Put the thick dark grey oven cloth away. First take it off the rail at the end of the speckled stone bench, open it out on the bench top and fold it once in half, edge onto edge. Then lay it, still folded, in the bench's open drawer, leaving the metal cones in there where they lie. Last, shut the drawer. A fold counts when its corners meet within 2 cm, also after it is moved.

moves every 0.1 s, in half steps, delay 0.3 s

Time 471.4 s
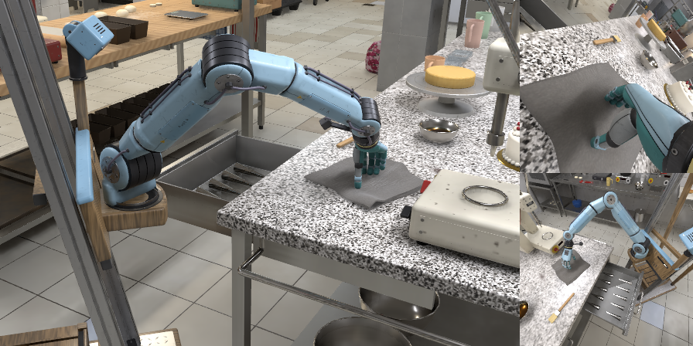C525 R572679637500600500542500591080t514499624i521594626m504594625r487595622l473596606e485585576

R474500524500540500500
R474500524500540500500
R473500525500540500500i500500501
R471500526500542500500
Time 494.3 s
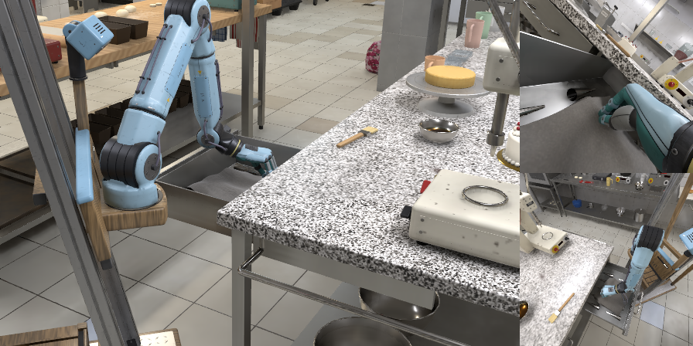C525 R515711701537593499593463497000t515543625i522550626m504547626r488547622l472549609e456582678

R492448502
R469436502500502500500
R454434504501508502500i495488494
R432440507503520505500
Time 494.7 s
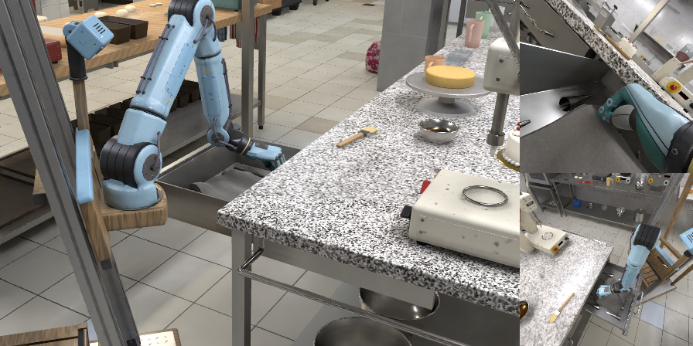C525 R520708700537593499593463497000t515551623i525548625m504547626r488547622l472549609e456579674

R413446509503530510500t501492502i499501500m500503500r500503500l500504500
R396448511503538514500
R389450511504542516500
R384450511503544517500t501493500i501500500
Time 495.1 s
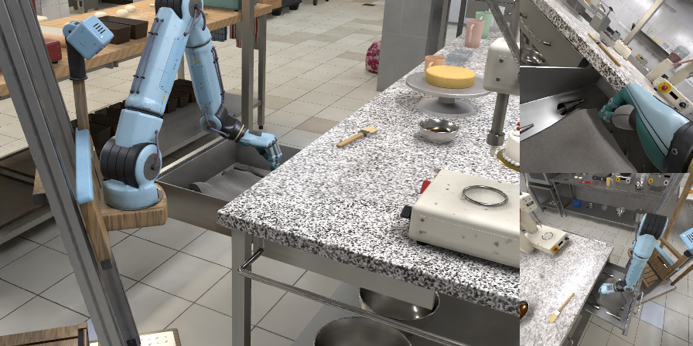C525 R512697701535593497593464490000t512550623i519549625m503549626r488548622l472549609e447572667

R386452510503544517500i501500500m500502500
R402460510502538515500t500494500
R423468507502528512500t500496500m499502501
R454482504501518506500t499496501
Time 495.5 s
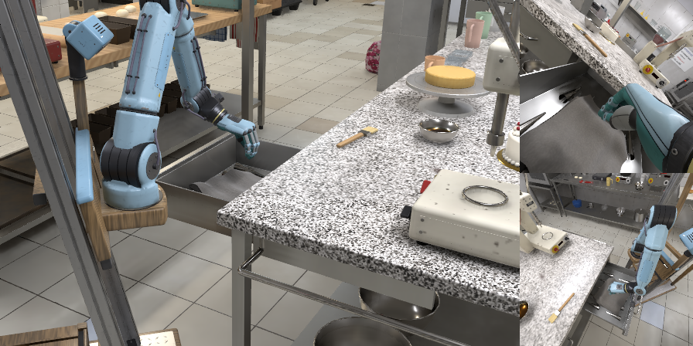C525 R492688703526596492590473466000t514550622i522550625m504549625r488550622l472553609e439567662

R478490501t499496501i501501501
Ri501502501
Rt499496500m499503502
Rt498496500
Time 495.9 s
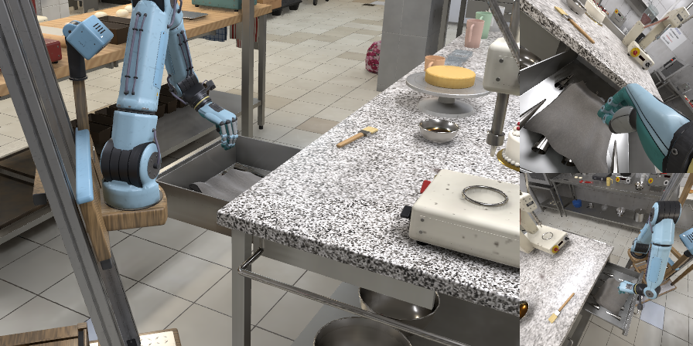C525 R480684704519598490585479452000t514549621i523549625m503548624r488550622l472553609e436566660

Rt498496500i501503501
R511502503499500498500t498496501
R531506514496500493500t498496501
R557512527493500488500
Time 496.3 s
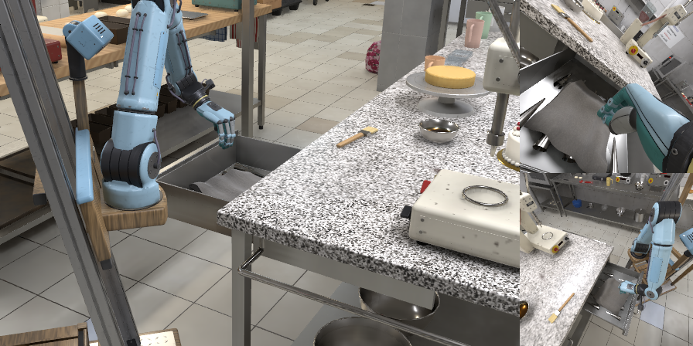C525 R480683704519598490585479451000t513548620i524549625m503548625r488550622l472553609e436566660

R579518538489500481500
R594522543487500477500e527552579
R600524546486500476500i499499500
R601524548486498476500t499506498i498494498m501498499
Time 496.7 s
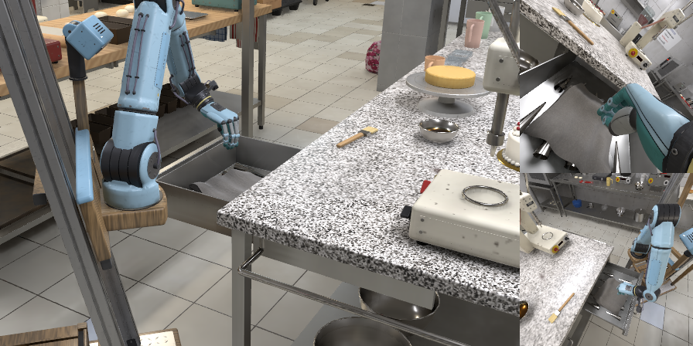C525 R486685707523596487584474452000t513546620i525552626m502550626r488550622l472553609e440570667

R603524547488500475500t500514494i498490496m501496497
R594522543489500476500t500512495i498492497m501496498
R576518537491500480500t499503499i499498499m501498499
R551512524494498485500t499496501i499503501m501498499
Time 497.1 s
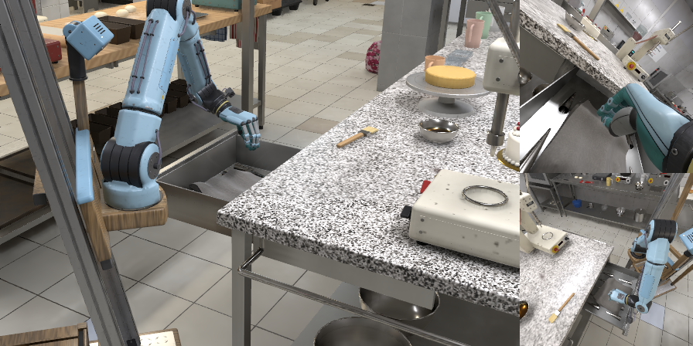C525 R504689715536591479579458455000t512546620i524550626m502551626r488550622l472553609e445581681

R526506513
R509500504
hold
Rt499499501
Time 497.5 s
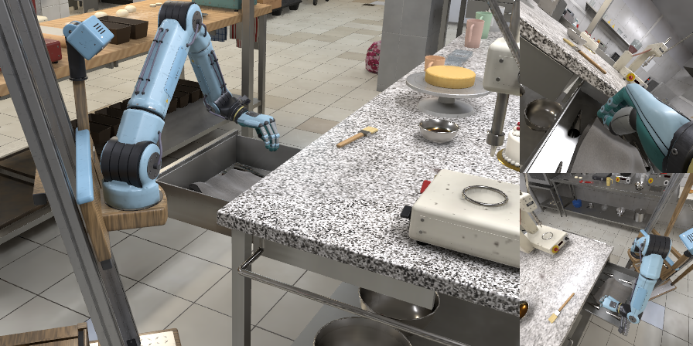C525 R517692721545585474574448458000t512546620i523549625m502552626r488550622l472553609e449589689

hold
R500500496498502501500
R506512483493506508500
R513528467488510516500
R521542451484514525500i499499500
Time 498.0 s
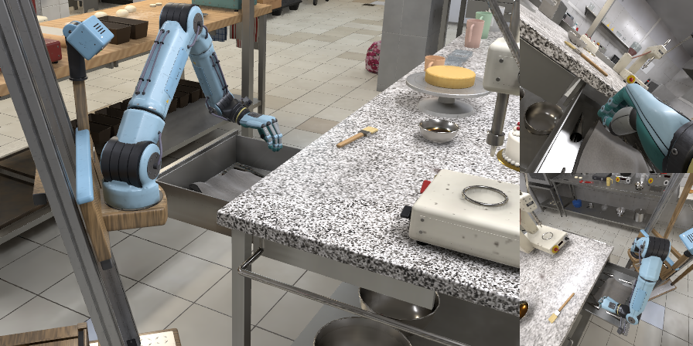C525 R518692721546585474574447458000t512546621i523550625m503552626r488550622l472553609e449589689

R525550444482516529500
R525550444482516529500e544526505
R522548450484514525500
R518544460488510519500
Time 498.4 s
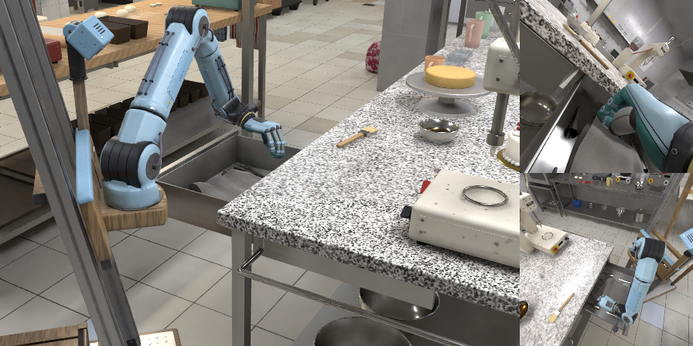C525 R521699714533587463577453457000t511546621i522550626m503552626r488550622l472553609e455592689

R517542469493506511500
R513538479m500499500
R510534485
R509532488
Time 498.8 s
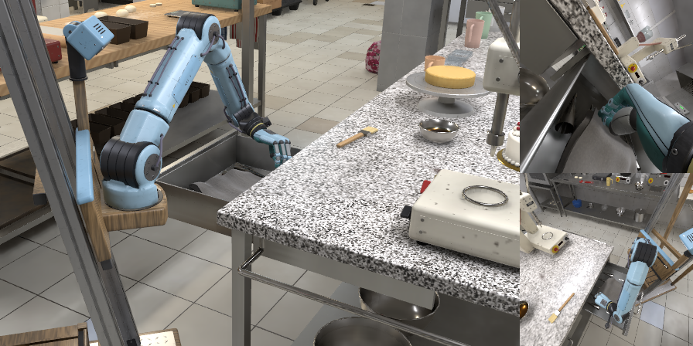C525 R524707706519587455579459455000t511546621i522549625m503552626r488550622l472553609e462597691

R509532488t501505499i500495498m501493498r500496500l500496500
R507526489t502514497i499491496m501491497
R505520493t504520494i498488495m502490496
R501516495t504520493i498491496
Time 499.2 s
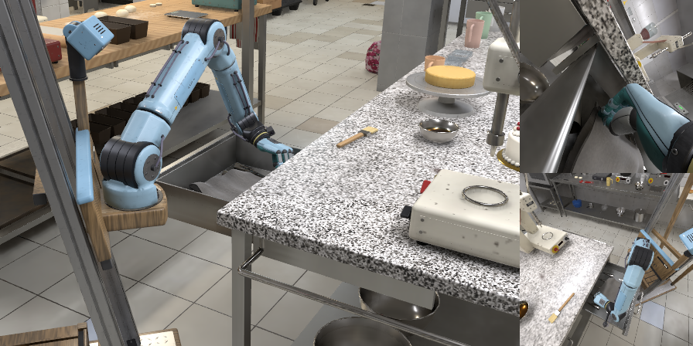C525 R526714704519587454579459455000t511546621i522548625m502551627r488550622l472552609e465601693

R498512497
R493498500t504518493i496495498
R489482504
R484462509
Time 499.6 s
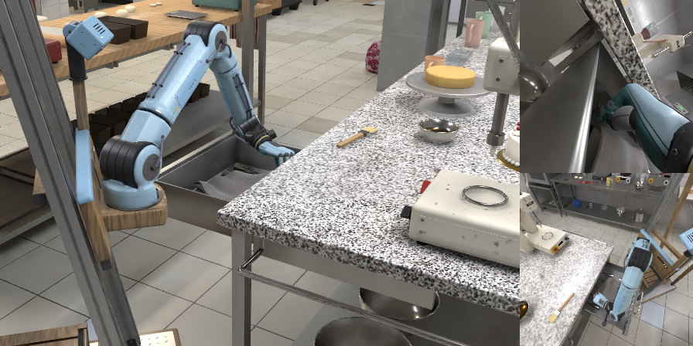C525 R527715703519587454579459455000t512549622i524542623m502550627r488547622l472549609e465601693

R482446517502498496500i498491496
R477434532509494488500t506518493
R470432547515488478500m503489494
R466430561518484471500
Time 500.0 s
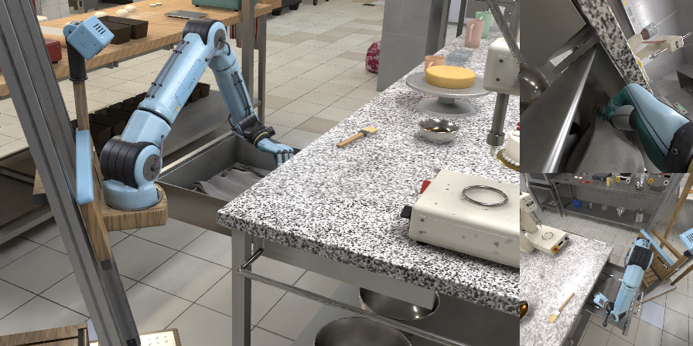C525 R525710705519587454579459455000t511550623i520546624m502551628r488547622l472549609e463598691

R463432565521482467500t507518492i500490495
R468442557519484473500t504493501i502504502m501499498r500504500l500504500e443476501
R475454544515488478500t503492501i502504502
R485472527508492486500i502504502
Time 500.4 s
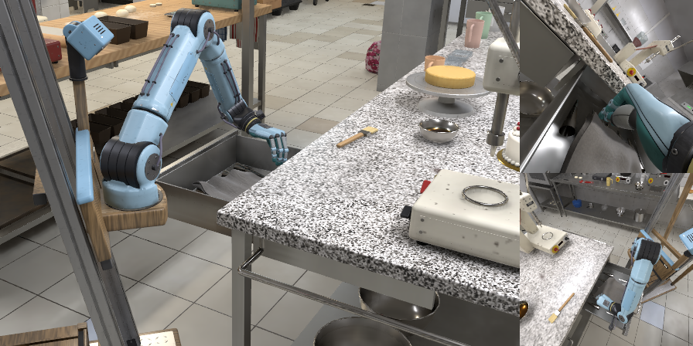C525 R521698715536587465576452457000t511550623i520546624m502552628r488547622l472549609e454592690

R493486511505496493500t502494501
Rt501496500i502503501
Rt501495501i502504501
Rt501497501m500498499
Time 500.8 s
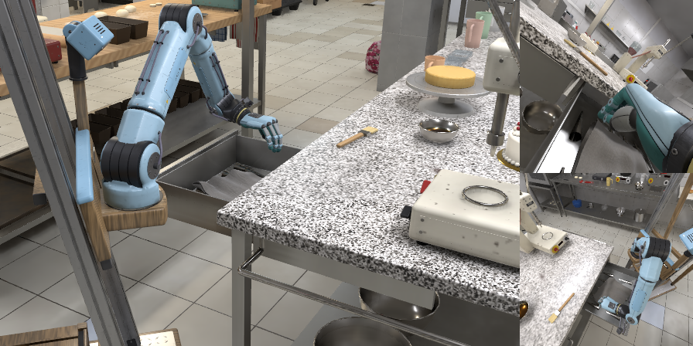C525 R518692721546585473574447458000t512548622i522547624m503553627r488550622l473553609e448589690

Rt501498500i501504501
Rt500498500
Ri502505502
Rt501484502i503506502m500506501r501504500l500504500
Rt504483503i502505502l498508502
Rt505480504i502505502r501505500l498508502
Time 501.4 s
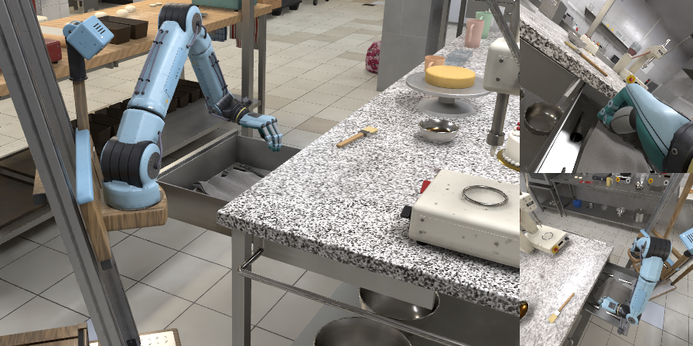C525 R518692721546585474574447458000t511547621i522545624m502552627r488550622l472553609e448589690

Rt504475503i502507502m501506501r501509503l499508501
Rt503476502i501507502m501506501r501509503l499508501
Rt503476500i501507502m501506501r501509503l499508501
Rt502478498i501507502m501506501r500509502l500509500
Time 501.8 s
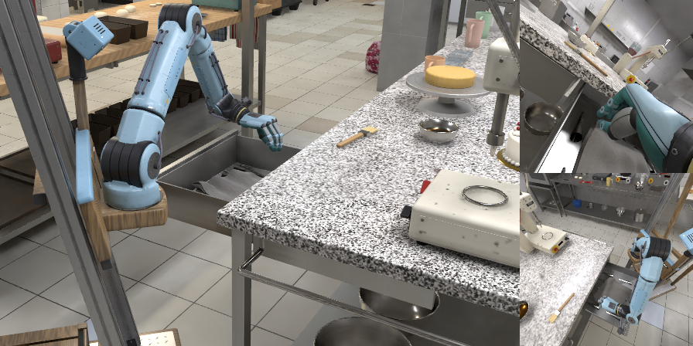C525 R518692721546585474574447458011t515528624i524550626m502559628r489555622l471561611e448589690

Rt501482497i500507501m501506500r500509502l500509500
Rt501486497i499507501m501506500r499510501l500509499
Rt500488497m500506500r500510501l501509499
Rt499489497i499505501m500507501r500509501l501509498
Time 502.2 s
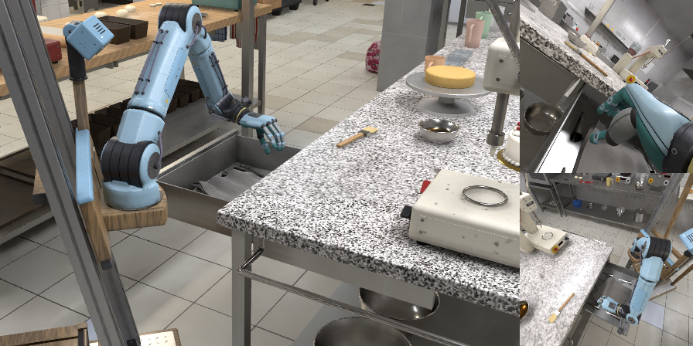C525 R518692721546585474574447458050t519497625i525557628m504567629r489568626l470572612e448589690

Rt499489496i499505501m500507501r500509500l501509498
Rt499490495i498506501m500507500r499507499l502509498
Rt499491496i498507501m500506500r499506499l502508497
Rt499492495i498507500m500507499r499507499l502508497
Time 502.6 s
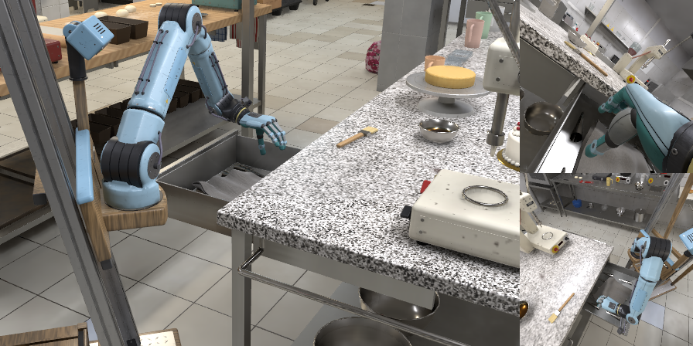C525 R518692721546585474574447458072t518482621i524561628m504575630r489580628l471584610e448589690

R496504489505500504500i498507500m500507499r500507499l501505498
R492516477513498511500m500507499r500507499
R485530462523496519500m500508499r500507499l499505498
R481542451530494524500m500508499r500507498l499505498
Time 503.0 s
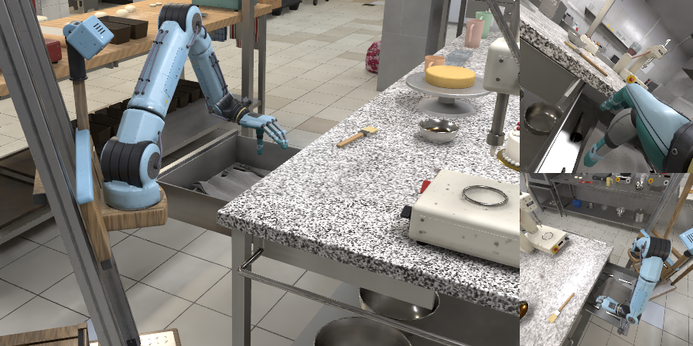C525 R518692721546585474574447458090t517471615i521568629m504584629r488589626l474594607e448589689

R479546443535494528500m500508499r500506498l499505497
R479550439537494529500m500508499r500506498l499505497
R478544446534494527500m500508499r499507498l499503498
R481536455526496522500m500507498r499506498l500499501
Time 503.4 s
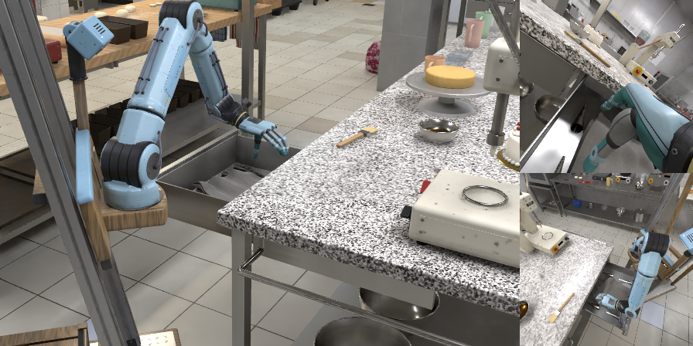C525 R516699715537592487580462454096t517469614i520568629m504594628r488598625l473600605e451583682

R487522473515498514500m500506498
R494510485l500499501
R497502495504500502500l500502499
hold
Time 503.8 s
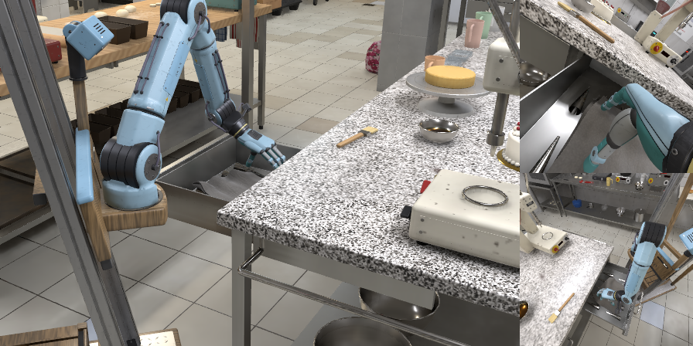C525 R512707708523597506585483451096t517469614i520568629m504603626r487606622l472603603e453578675

hold
hold
R495498512492504507500t498521510i501506498m500497500r500498500l500498501
R492498526486508515500t498525511i501506496m500494500r500494500l500496502
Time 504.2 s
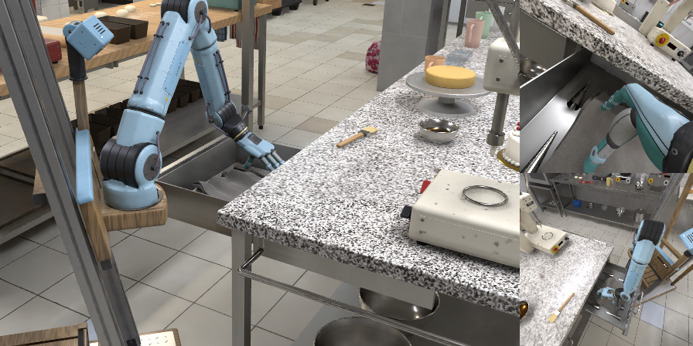C525 R511708707521597509586486451096t517469614i520568629m504606625r487607622l472604603e453578674

R485500538481514523500t499524508m500491500r500491500l500494503
R482502545480516525500t500515502m500490500r500490500l500494503
R480504546478516526500t500510500m500489500r500490500
R480502546479516528500t500509500m500489500r500490500l500495502
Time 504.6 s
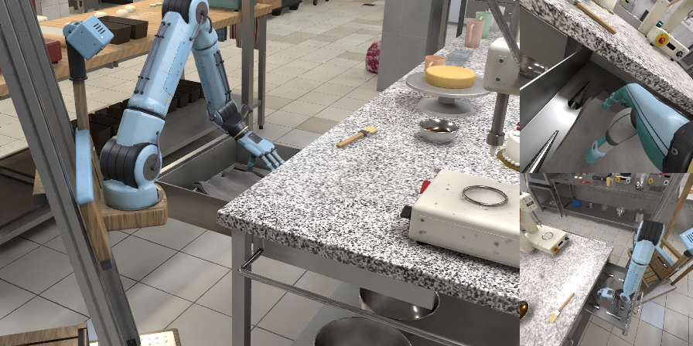C525 R510708709516599503585488449083t515489623i521572626m504601625r487602622l472601604e455580675

R483502539480514525500t500510500m500489500r500490500l500493503
R486502529486510520500t500511500m500490500r500489500l500491502
R491500517491506512500t499511500m500490500r500489500l500490501
Rt499510500m500495500r500495500l500490500
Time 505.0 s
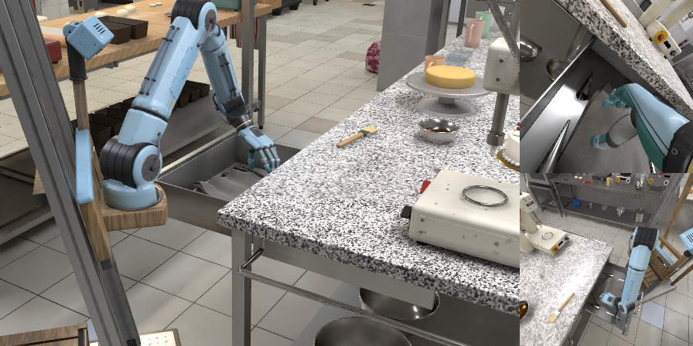C525 R507708717500599489581494442062t515504624i521574625m504587625r487589622l472594607e461586680

R498498501t500504500m500495500r500495500l500495500
Rt500503500l500495500
Ri500499500m500499500
Rt501509499i500495500m500498500
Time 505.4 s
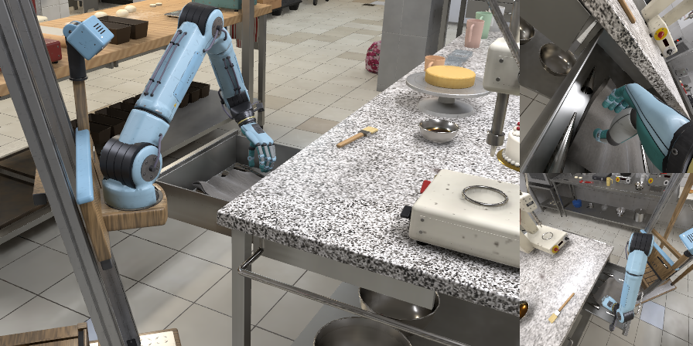C525 R505709719492598484579496439044t515517624i521574625m504577625r487578622l472581609e463588682

R499504498t500501500i500501500m499500500
R499512498i500502500
R499522498
R497528499t500499500
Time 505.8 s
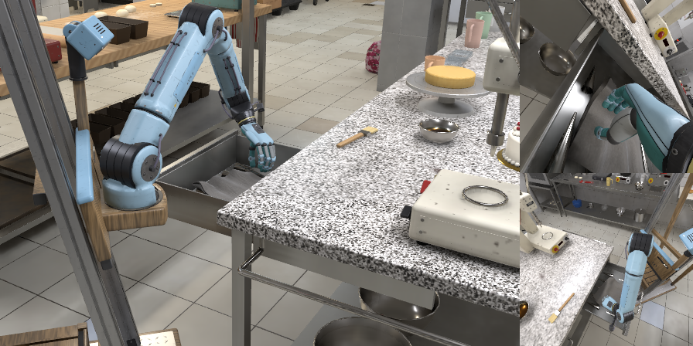C525 R505709719492598484579496439036t515522624i521572625m504574625r487575622l472577609e463588682

R497532499m501500500e500518521
R499534498
R499532498
R500524500
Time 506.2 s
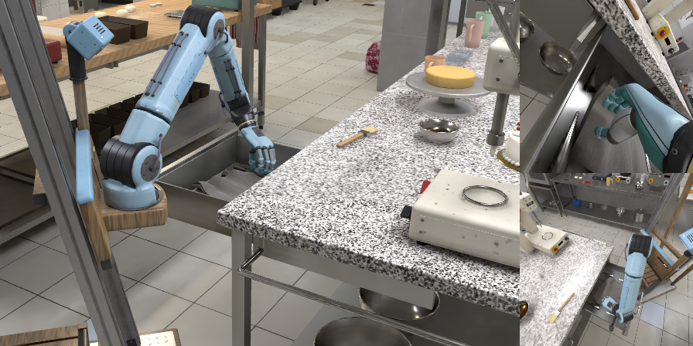C525 R505713719492598484579496439041t515519624i521575625m503575625r487575622l472577609e464591684

R498516501
hold
R492502502
R481502506i500499500
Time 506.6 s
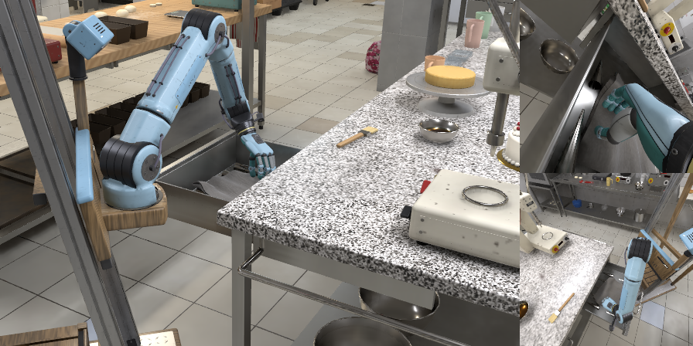C525 R505718719492598484579496439040t515519624i521575625m504575625r487575622l472577609e465594687

R468502512500502500500
R459502517t501497501
R454502520500504500500
R452502521500504500500
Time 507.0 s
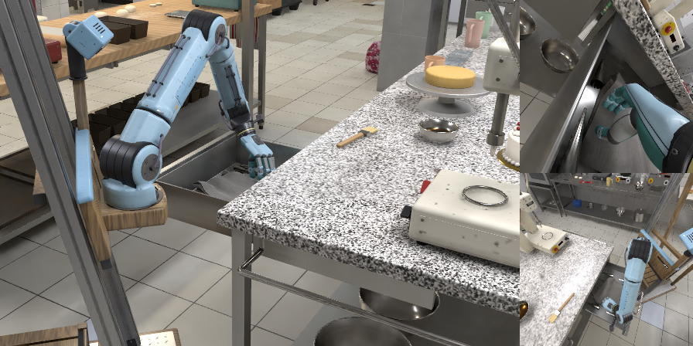C525 R504719720492598484579497439038t514521624i521575625m504575625r487575622l472577609e464594687

R455502519t502496501i501500501m499499500
R464502514499502498500t502495501
R474502510
R484502504500502500500i500499500
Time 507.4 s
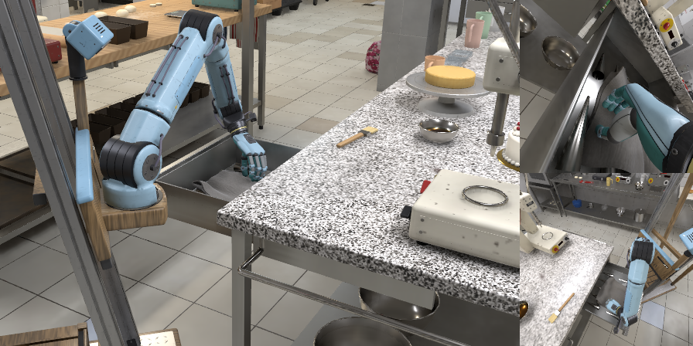C525 R496719724492598485578497437039t514521624i521574625m504575625r487575622l472577609e461594689

R491496501t501496500
R495484499
R496470498
R498456497501498497500
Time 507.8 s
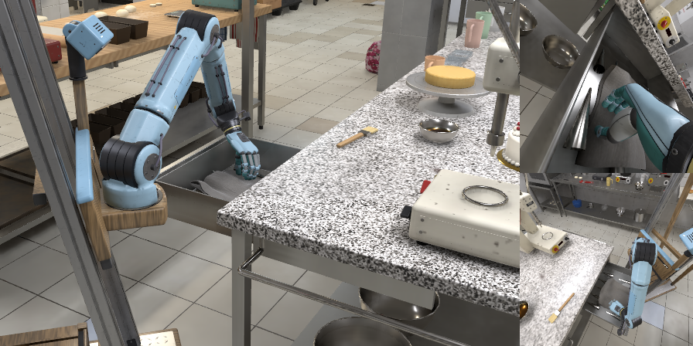C525 R493719725492598485577496436040t515520625i522574626m503574625r487575622l472577609e460595690

R501448495503494494500t500501499
R499446491506488490500t499503499e469458470
R500450488507486489500t499503500e466458469
R498458489506488490500
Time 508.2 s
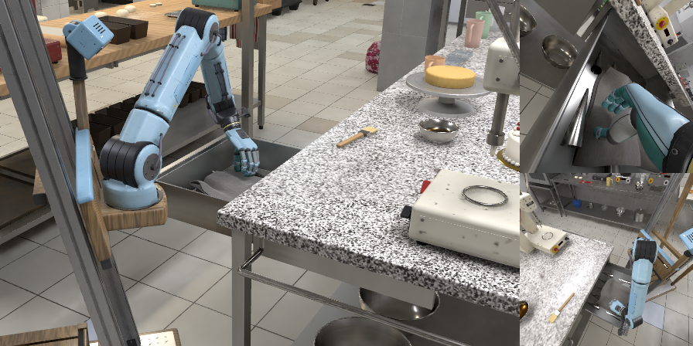C525 R492714725493599485577496437043t516516625i521574626m503574625r487575622l472577609e459591687

R500470493505492493500
hold
hold
hold
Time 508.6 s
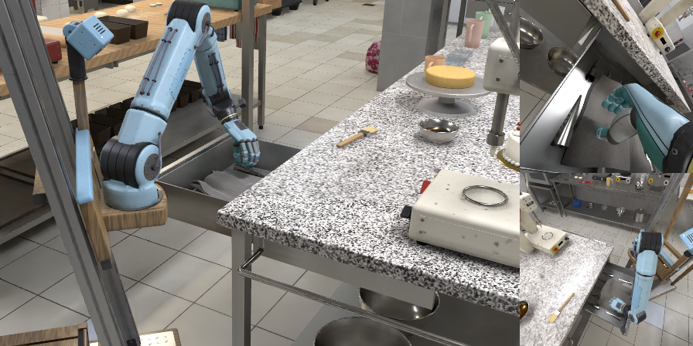C525 R493706724499599488581494442040t515519624i521574626m503574625r487575622l472577609e454584682

hold
R510496485500502500500
R523494471502504499500
R540490454503508498500
R549490444503510498500
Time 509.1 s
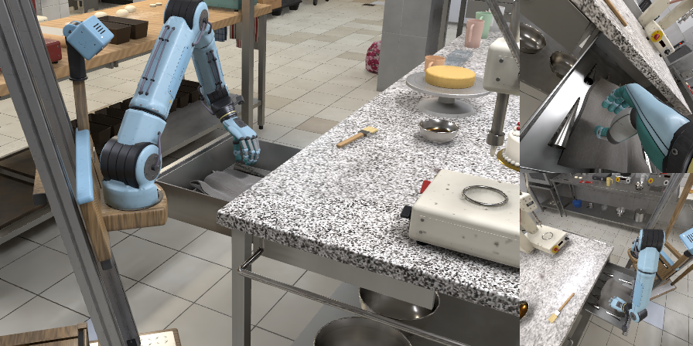C525 R493705724501599489582493443040t515519625i521574626m503574625r487575622l472577609e454584681

R555488439503510498500
R556488438503510498500
R555488436503512498500
R556488438503512498500
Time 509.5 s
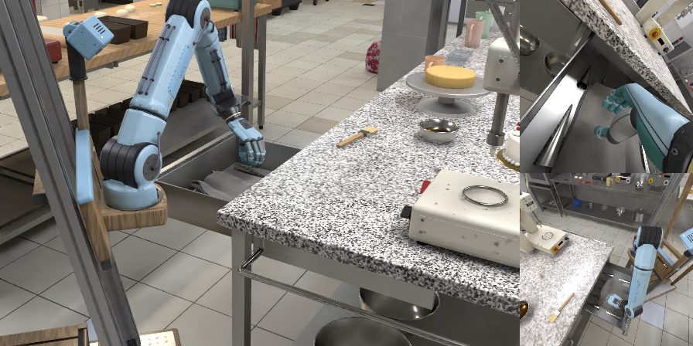C525 R500704716501600491579494439040t515519625i521574626m503574625r487575622l472577609e457581676

R545490446503510498500
R536492459
R520494475502504499500
Re496498498
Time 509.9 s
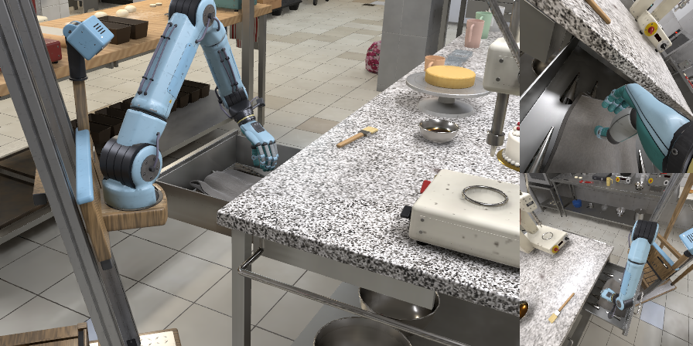C525 R510702705501600493575494434040t515519625i521574626m503574625r487575622l472577609e460578671

hold
hold
hold
R488490479
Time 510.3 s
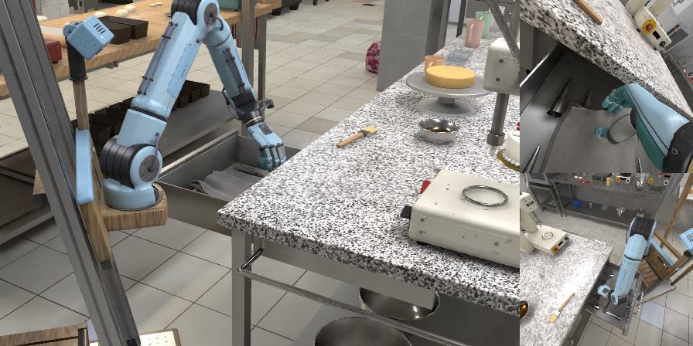C525 R514701701502600494573495432040t515519625i521574626m503574625r487575622l472577609e460578669

R477484456501498502500
R461474428504496502500
R452468412504496502500
R446464402502496503500
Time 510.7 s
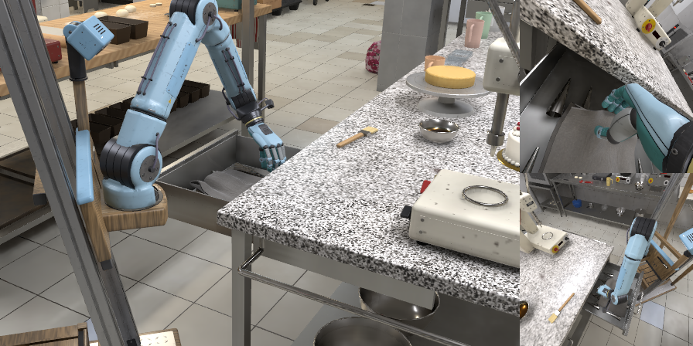C525 R513701700502600494573495432040t515519625i521574626m503574625r487575622l472577609e459576667

R446464397502496503500
R445462396502496503500
R445464400502496503500
R453470414
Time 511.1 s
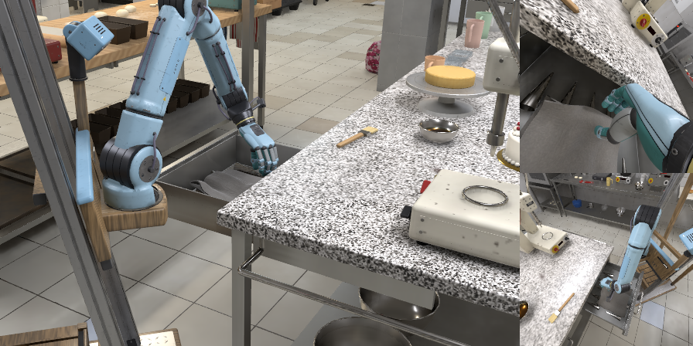C525 R505696685500600496575497434040t515519625i521574626m503574625r487575622l472577609e451567654

R465476435501498502500
R478486462
hold
hold
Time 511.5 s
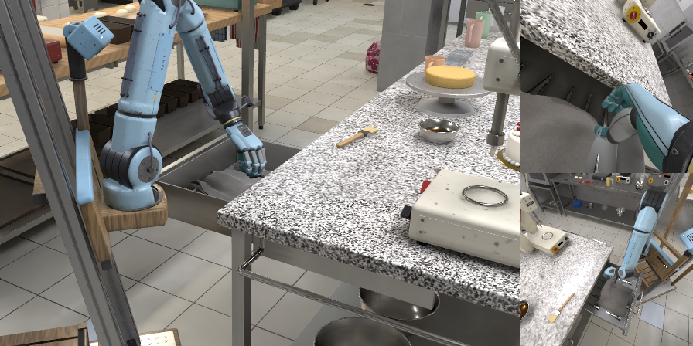C525 R496690668498600497577499436040t515519625i521574626m503574625r487575622l472577609e442560640

hold
R505506529497502502500t500502500i500496500m501498500r500498500l500498500
R514516561494504501500t500505500i500493500m501495500r500494500l500494500
R521526594492506502500t500509500i500490499m500492500r500491500l500491500
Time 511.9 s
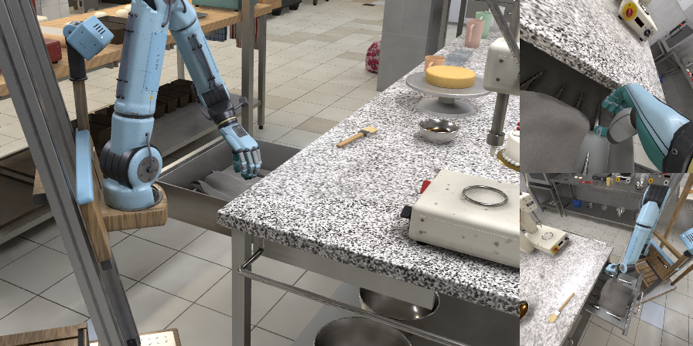C525 R494689665498600497577500436040t515519625i521574626m503574625r487575622l472577609e440559637

R524530606491506501500t500511500m500490500r500490500l500490500
R525532612489508502500t500511500i500494500m500489500r500493500l500490500e552552606
R526532614489508502500t500504500i500496500m500495500r500494500l500495500
R526532614490506503500t500504500i500495500m500496500r500495500l500496500
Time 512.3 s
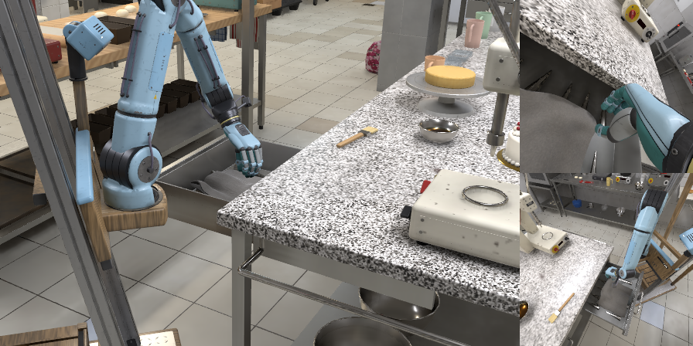C525 R497692676497600494575498434025t515526625i521565625m504567625r487568622l472570609e448565650

R527534611490506503500t500505498i499497499m500499499
R526534610492506502500t500501500i500499500m500499500l500499500
R526536605491506501500t500503499i500498500m500499500l500499500
R521544589493506500500t501509498i500495499m500497500
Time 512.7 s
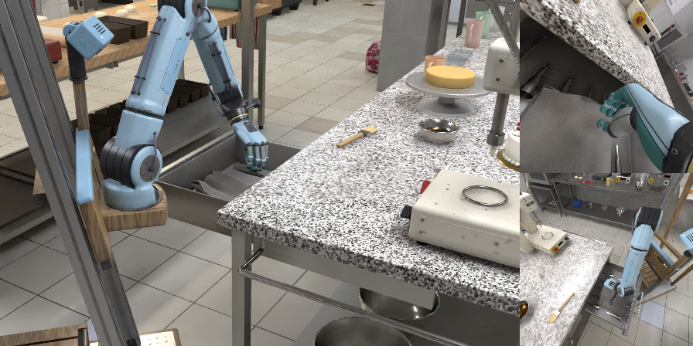C525 R502698695495599487572495431011t515534625i521559625m504559625r487560622l472562609e457575667

R519552570496504500500t500501500i499500500m500499500
R517558546t499497501i500502500m500501500e520558555
R511558528
R506552515m500501500
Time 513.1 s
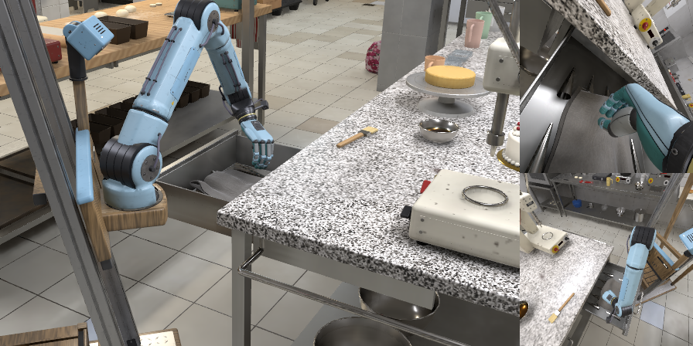C525 R506705713494598482570491429001t516541623i521556625m504557625r487559622l472561609e463588681

R501542506
R500532500t500499500
R499522498
R499512498
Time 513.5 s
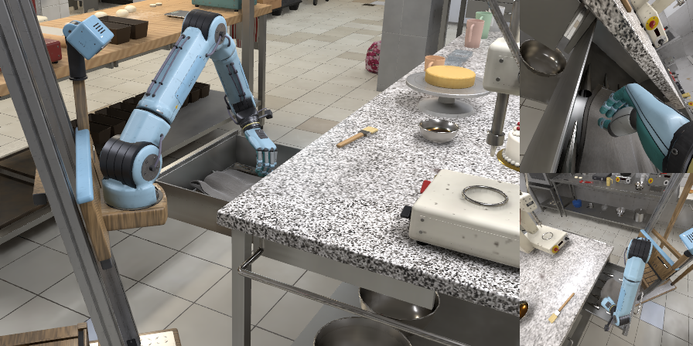C525 R508715718493598482569491428008t515536624i521558625m504559625r487559622l472561609e466595688

R497504499
R488502502500498500500
R477500508500496500500
R466500513500494500500i500499501
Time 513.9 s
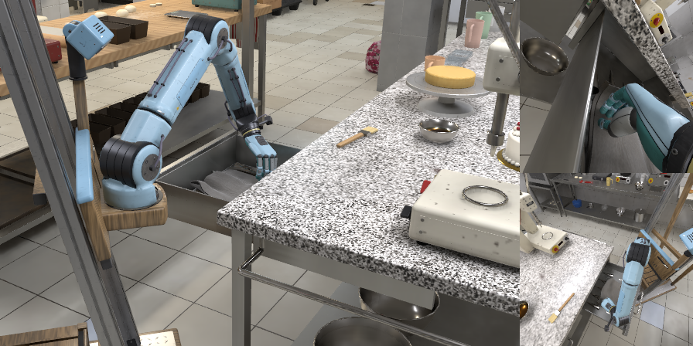C525 R508719718493598482569491429008t514536624i521559625m504559625r487559622l472561609e466597689

R461500516500494500500t501498501
R460500518500494500500t501497501
R460500518500494500500
R465500515500494500500t500496501
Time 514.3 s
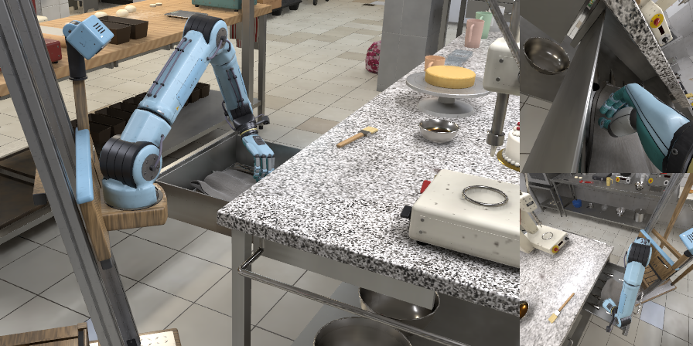C525 R505719720494598482571491430007t515537624i521559626m504559625r487559622l472561609e464597690

R472500511i500499499
R481500506t500496501
Rt500495501
hold
